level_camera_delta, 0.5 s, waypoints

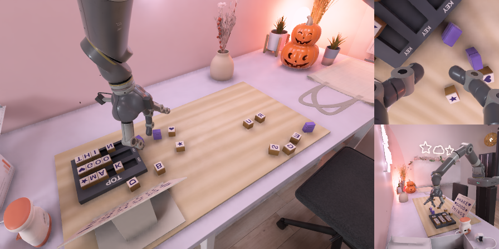R -154 425 431, 8 100 3, 31 -5 95, 33, tips 0 -29 176, 30 120 161, 0 27 179, -30 120 161. Base. Camera 510, -3 66 75, 100 5 0

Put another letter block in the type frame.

R600500500494599492499t500500501i500505496m500500500r500505496 B500500500
